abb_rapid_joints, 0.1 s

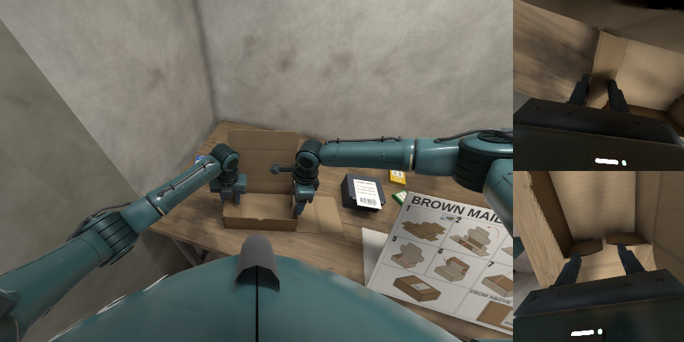R joints 78 30 -108 88 81 -66 -28, 463 -132 87, -1 1 -100, 100 -1 -1, 66. L joints 42 14 -55 76 40 -94 42, 484 89 59, 0 1 -100, -5 -100 -1, 36. Torso joints 504. Base. Head 0 48. Camera 105 1 631, 67 0 -74, 0 -100 0
T_ROB_R: MoveAbsJ [78.1,29.9,-107.5,88.0,80.8,-66.2,-27.9], vmax, fine, tool0;
T_ROB_R: g_MoveTo 66.5;
T_ROB_L: MoveAbsJ [42.4,14.2,-54.6,76.0,40.3,-94.2,42.4], vmax, fine, tool0;
T_ROB_L: g_MoveTo 35.7;
Set_torso [504.3];
Set_base [0.0,0.0,0.0];
Set_head [0.1,48.0];

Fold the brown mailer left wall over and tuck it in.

T_ROB_R: MoveAbsJ [77.3,29.4,-107.8,86.6,80.8,-65.8,-28.4], vmax, fine, tool0;
T_ROB_R: g_MoveTo 67.0;
T_ROB_L: MoveAbsJ [42.0,14.4,-54.4,75.3,40.6,-93.0,41.8], vmax, fine, tool0;
T_ROB_L: g_MoveTo 34.4;
Set_torso [503.4];
Set_head [0.0,48.0];
